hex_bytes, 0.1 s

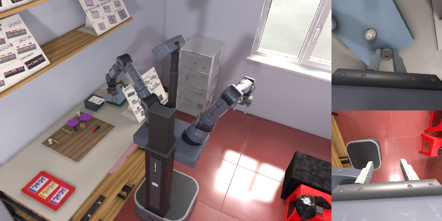R 553 1135 1389, 0 100 0, 89 0 -46, 62. L -384 1387 1791, 0 100 0, 45 0 -89, 27. Base. Camera 1441, 3 64 77, 100 -4 0

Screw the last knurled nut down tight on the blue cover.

8008008008008008006F88008008007FE80088ED8C800800800
